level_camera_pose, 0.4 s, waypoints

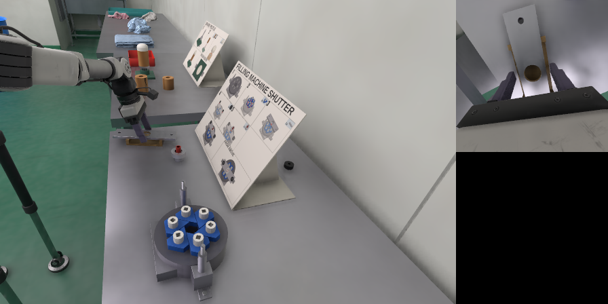R -248 474 786, 28 96 1, 6 -1 -100, 70. Base. Camera 503, 5 56 83, 100 -8 0
R438618446528596501506499400070 B500500500

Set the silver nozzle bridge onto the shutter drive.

R438619447528596501506499400025 B501500500
